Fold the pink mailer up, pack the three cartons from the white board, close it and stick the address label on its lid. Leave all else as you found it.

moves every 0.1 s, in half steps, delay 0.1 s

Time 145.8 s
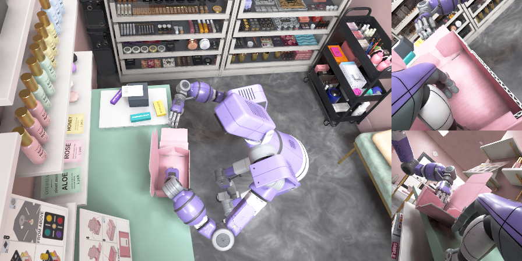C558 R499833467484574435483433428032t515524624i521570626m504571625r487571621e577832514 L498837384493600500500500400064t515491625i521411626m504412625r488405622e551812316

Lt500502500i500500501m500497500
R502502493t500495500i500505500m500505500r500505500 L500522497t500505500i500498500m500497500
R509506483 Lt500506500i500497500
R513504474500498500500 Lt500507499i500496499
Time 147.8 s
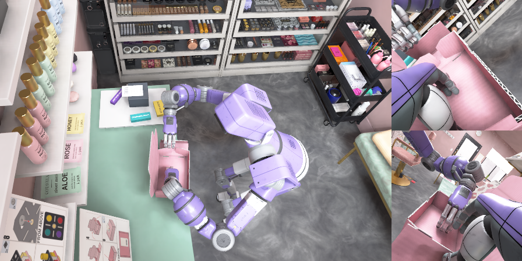C558 R494814427500594466501466406044t516516624i521575625m504576625r487576622e536816510 L498837384493600501500501400072t515497625i520413626m504406625r488405622e551812316

R498534466508500501500t498504500
R498538476516502500500
R498542484524502501500
R497550490528500500500t499502500
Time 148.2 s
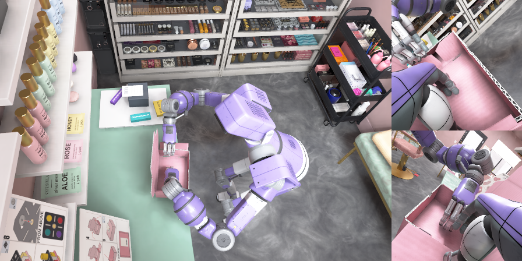C558 R494820421500597475500475403041t515519624i521575625m504576625r487576622e533817505 L498837384493600501500501400072t515497625i520413626m504406625r488405622e551812316

R498552491527500499500
R498544494523500500500
R498542497521500501500
R499530498514500502500t499501500
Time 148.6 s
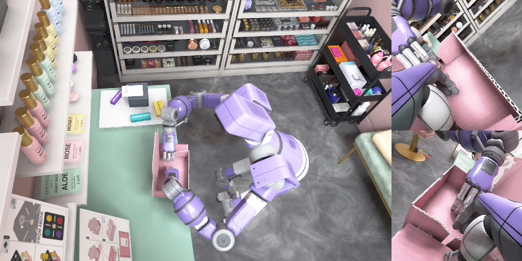C558 R494831420500600495500495400041t515520625i521575625m504576625r487576622e529817501 L498837384493600501500501400072t515497625i520413626m504406625r488405622e551812316

R498514501506500501500
R498506501t499498500
Rt499497500
Rt499496500
R498490501t500491500i500505500m500504500r500505500
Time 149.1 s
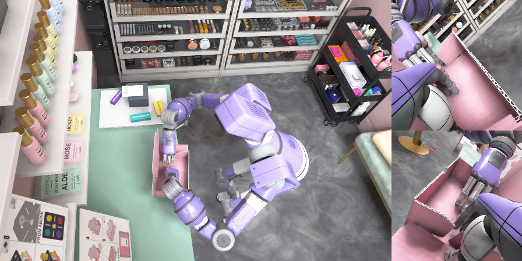C558 R494833420500600500500500400039t514521624i521575625m504576625r487576622e528817499 L498837384493600501500501400073t515497624i520413626m504406625r488405622e551812316

R498466501t500485500i500510500m500510500r500510500
R497442500t500479499i500515500m500515500r500515500
R497424500t501477498i500515500m500514500r500514500
R502426509497500500500t501481498m500509500
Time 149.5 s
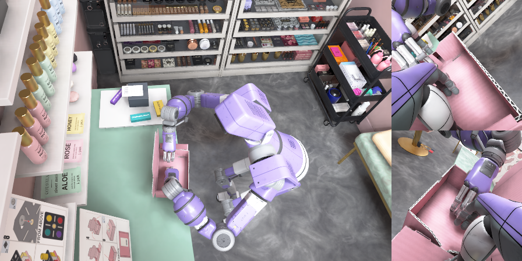C558 R494824420500600500500500400070t514503624i521587626m504588625r487588622e525814499 L498837384493600501500501400073t515498624i520413626m504406625r488405622e551812316

R510444525489502499500t501496500
R518462542479504499500t500506501
R524482555473504501500r500501500
R527492563470506501500t500505501
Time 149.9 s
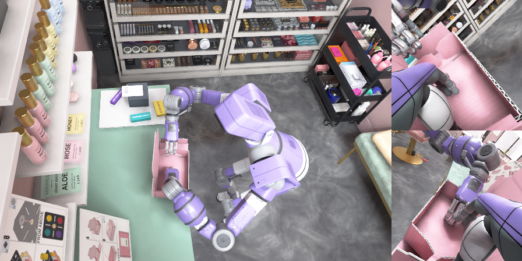C558 R498813426499599489498489401084t515496624i521594626m504594625r487594622e526810503 L498837384493600501500501400073t515498624i521413626m504406625r488405622e551812316

R528496564467506501500
R528496564467506501500
R527498563469506499500t500501500
R521500549476504499500
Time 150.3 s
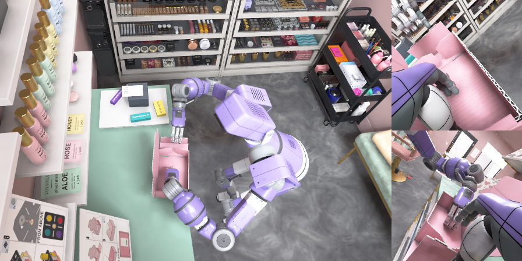C558 R504811439496594465494465407080t515499624i521594626m504594625r487595622e547812520 L498837384493600501500501400073t515498624i520413626m504406625r488405622e551812316

R509502524
hold
hold
hold
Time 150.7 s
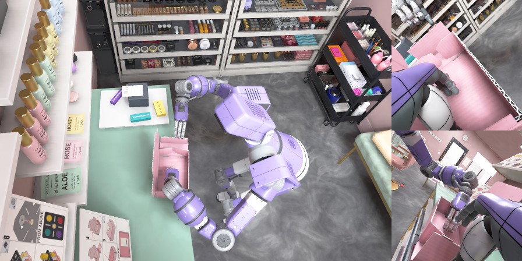C558 R506811444496591458493457410080t515499624i521594626m504594625r487595622e558815524 L498837384493600501500501400073t515498625i521413626m504406625r488405622e551812316

R498498494519498498500
R498494491539498497500
R497492492544498498500
R498494491544496498500
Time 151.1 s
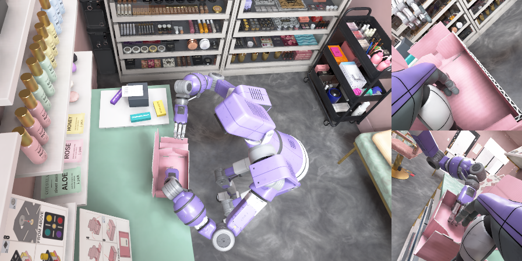C558 R507810443498597475493475403080t515499624i521594626m504594625r487595622e551807525 L498837384493600501500501400073t515498624i521413626m504406625r488405622e551812316

R498494491544496498500
R497494490543498499500
R497498490544498498500
R497502490544496498500e432474447
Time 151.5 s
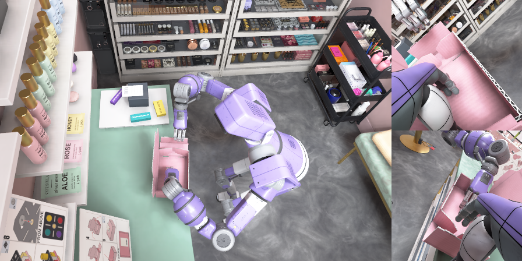C558 R507809443500600509495509401080t515499624i521594626m504594625r487595622e534800518 L498837384493600501500501400073t515498624i521413626m504406625r488405622e551812316

R497514487543498499500e444462455
R497526487540500499500e456462464
R499536493526500500500e480474485
R499540498e503488508
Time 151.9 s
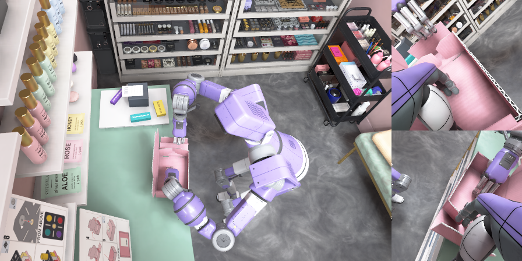C558 R506813441501592540497540408080t515499624i521594626m504594625r487595622e521793508 L498837384493600501500501400073t515498624i521413626m504406625r488405622e551812316

R498542501e514502517
R499540496
R498526478
R499510460
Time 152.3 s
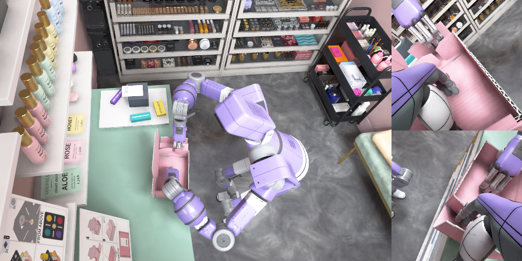C558 R506821441501591541496541409080t515499624i521594626m504594625r487595622e522793509 L498837384493600501500501400073t515498624i521413626m504406625r488405622e551812316

R498502453m500501500
R501502453
R505500458
R509500463
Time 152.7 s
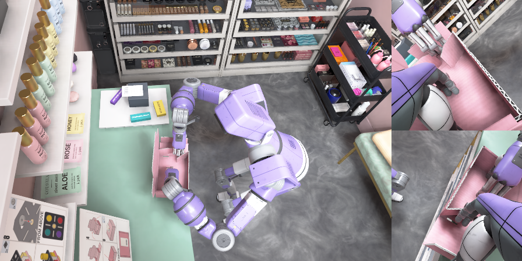C558 R507822431501591541496541409080t515499624i521594626m504594625r487595622e517795501 L498837384493600501500501400073t515498624i521413626m504406625r488405622e551812316

R510502464
R509502467
R507500479
R501498494
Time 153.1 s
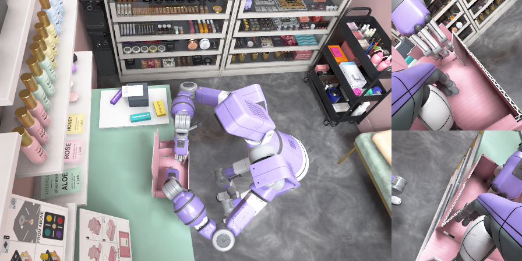C558 R509822423501591541496541409080t515499624i521594626m504595625r487595622e514796494 L498837384493600501500501400073t515498624i521413626m504406625r488405622e551812316

R489490512i500501499e501480514
R479478525e504462527
R474464528e503462523
R473458524e500470513
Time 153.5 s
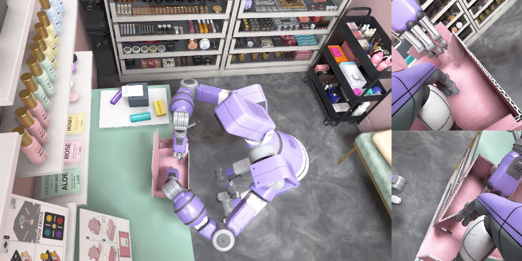C558 R506818427501591541496541409080t515499624i521594625m504595625r487595622e514792496 L498837384493600501500501400073t515498624i521413626m504406625r488405622e551812316

R483472514
Ri500500501
hold
hold
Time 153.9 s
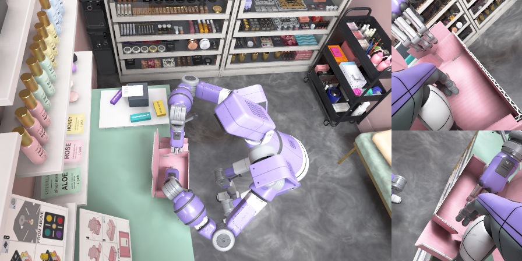C558 R504813429501591541496541409081t515499624i521595625m504595625r487595622e514788498 L498837384493600501500501400073t515498624i521413626m504406625r488405622e551812316

hold
hold
hold
R485498520501502507500
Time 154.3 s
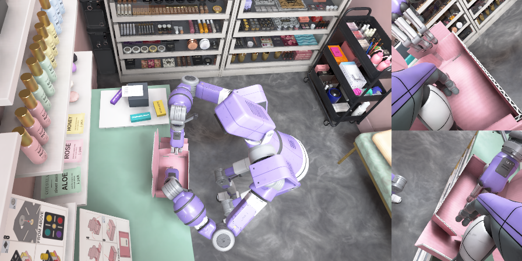C558 R504813429501591541496541409080t515499624i521595626m504595625r487595622e514788498 L498837384493600501500501400073t515498624i521413626m504406625r488405622e551812316

R472494542500504516500
R466498557499504521500
R471510556500504523500
R482526535500502516500
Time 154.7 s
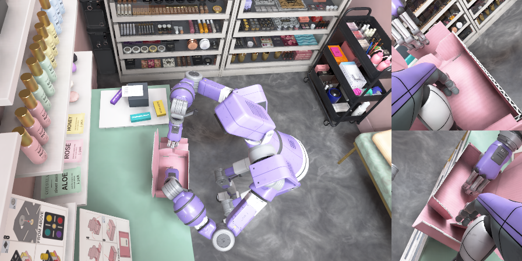C558 R498813439491591541489540409080t515499624i521595626m504595625r487595622e518787505 L498837384493600501500501400073t515498624i521413626m504406625r488405622e551812316

R490540510
R493548501
R495546497
R497526480
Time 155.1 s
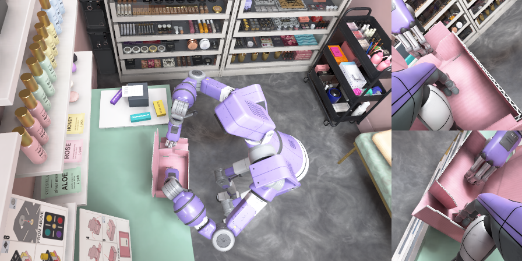C558 R496821441487590541487539409080t515499624i521595626m504595625r487595622e523790511 L498837384493600501500501400073t515498624i521413626m504406625r488405622e551812316

R499510460
R500504452
R498502453
R494502457
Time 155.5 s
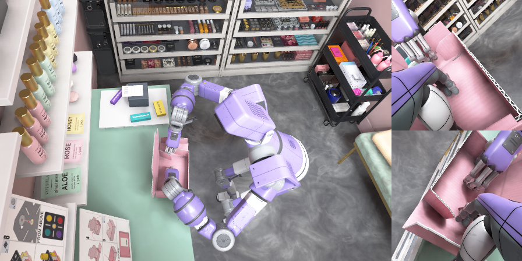C558 R496824433487590541487539409080t515499624i521595626m504595625r487595622e519793505 L498837384493600501500501400073t515498624i521413626m504406625r488405622e551812316

R487502462
R487500464
R488500466
R491502479
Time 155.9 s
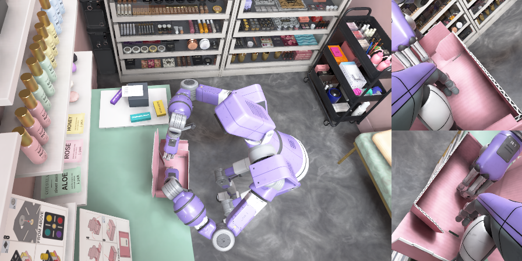C558 R494824425487590541487539409080t515499624i521595626m504595625r488594622e514793497 L498837384493600501500501400073t515498624i521413626m504406625r488405622e551812316

R496500495
R507490512
R516476526e507480525
R517462528
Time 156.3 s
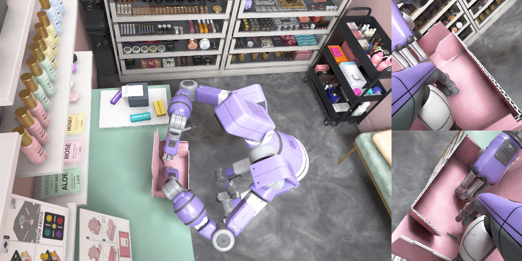C558 R495822425487590541487539409081t515499624i521595626m504595625r488595622e513793495 L498837384493600501500501400073t515498624i521413626m504406625r488405622e551812316

R514450524
R514450524492500496500
R516458530482500494500
R514466540470500488500
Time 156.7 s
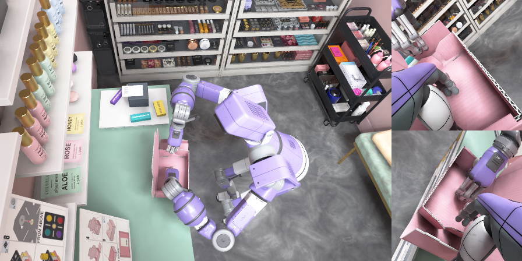C558 R499812430488592536487535407081t515499624i521595626m504595625r487595622e515788500 L498837384493600501500501400073t515498624i521413626m504406625r488405622e551812316

R515472547459498484500
R514476550456498484500
R515480547459498484500
R510488528474500490500
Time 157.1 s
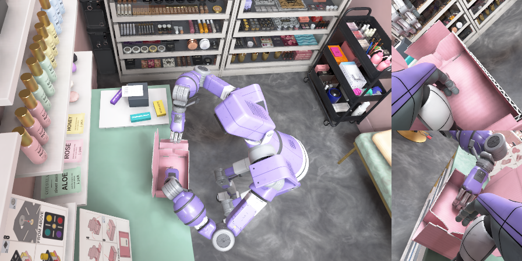C558 R503806439497600508491507401080t515499624i521595626m504595625r487595622e529788517 L498837384493600501500501400073t515498624i521413626m504406625r488405622e551812316

hold
R497500500499500498500
hold
R497502500
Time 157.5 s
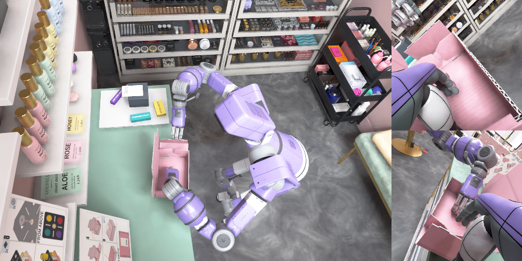C558 R504804441500600500491500400080t515499624i521595626m504595625r487595622e536788523 L498837384493600501500501400073t515498624i520413626m504406625r488405622e551812316

hold
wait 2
Re494520489
Re489538480
Re488542479
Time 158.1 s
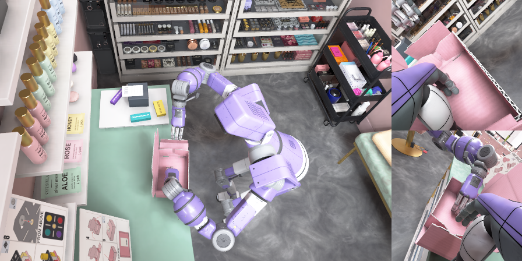C558 R504804441500600500491500400080t515499624i521595626m504595625r487595622e535790522 L498837384493600501500501400073t515498624i520413626m504406625r488405622e551812316

Re487544474
Re488538476
hold
hold
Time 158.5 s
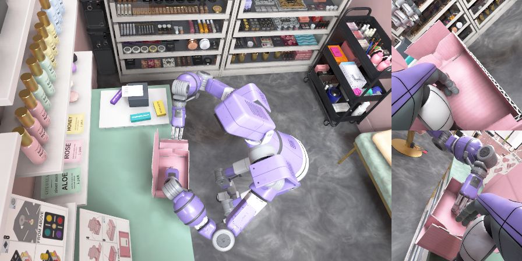C558 R504805441500600500491500400080t515499624i521595626m504595625r487595622e533799518 L498837384493600501500501400073t515498624i521413626m504406625r488405622e551812316

hold
R495508507481502502500t500495500i500505500m500505500r500505500
R490516513461504506500
R489518519454504506500
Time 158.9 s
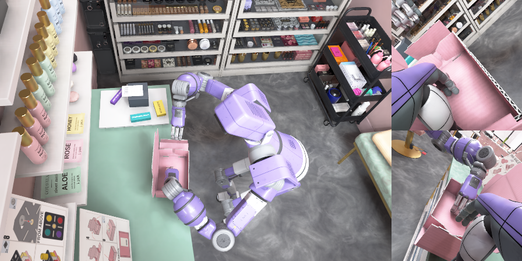C558 R504805441499600494491494401083t515498624i521596626m504596625r487596622e535800519 L498837384493600501500501400073t515498624i521412626m504406625r488405622e551812316

R488518517453504505500e585536532
R487520513455506505500e574556510
R487522516455506505500
R488522517454506503500
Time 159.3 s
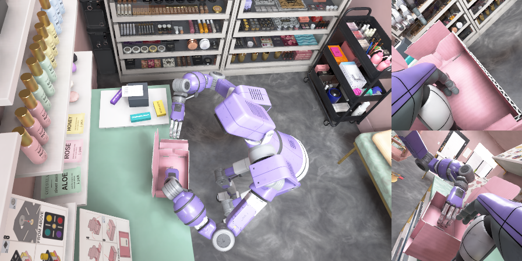C558 R501808443494592460488460409090t515494624i521600626m504599625r487600622e554808526 L498837384493600501500501400073t515498624i521413626m504406625r488405622e551812316

R489526512455506505500
R493538495463504504500
R497552480470502504500
R499558470475500504500
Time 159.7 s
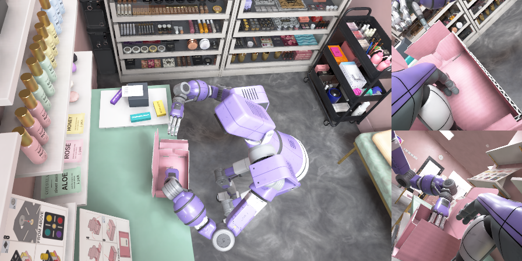C558 R499813444488573433487432428090t515494624i521600626m504599625r487600622e566826518 L498837384493600501500501400073t515498624i520413626m504406625r488405622e551812316

R501556466478500505500
R501540466486500501500
R499522467
R499514467498500501500
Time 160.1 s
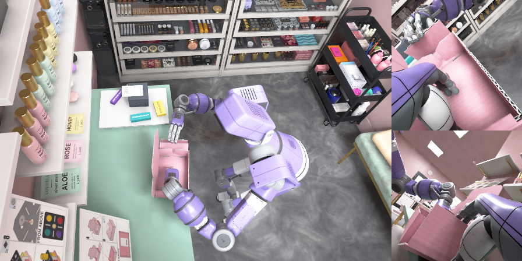C558 R499824437486561422489421440090t515494624i521600626m504599625r487600622e572837507 L498837384493600501500501400073t515498624i520413626m504406625r488405622e551812316

R499512467
R498508481
hold
hold
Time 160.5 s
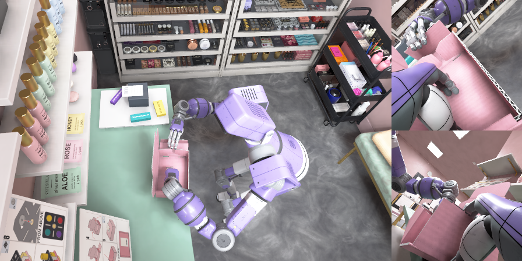C558 R499826431485560422490420441090t515494624i521600626m504599625r487600622e572839504 L498837384493600501500501400073t515498624i521413626m504406625r488405622e551812316

hold
R499498498499498498500
R498494497
R499492496
R499492496
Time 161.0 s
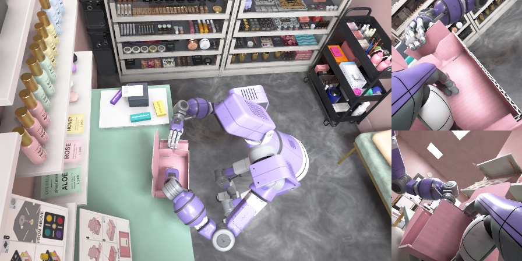C558 R499825430486560421490420441091t515494624i521600626m504599625r487600622e571839504 L498837384493600501500501400073t515498624i521413626m504406625r488405622e551812316

R499492496498500501500
R498492494
R498490494t500502501
R498492497499500498500
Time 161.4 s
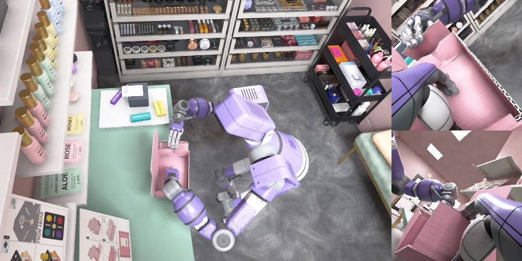C558 R499823429486559421490419441091t515493624i521600626m504599625r487600622e570839504 L498837384493600501500501400073t515498624i521413626m504406625r488405622e551812316

R496494495
R495494494500498500500
R495494494
R495494494500498500500
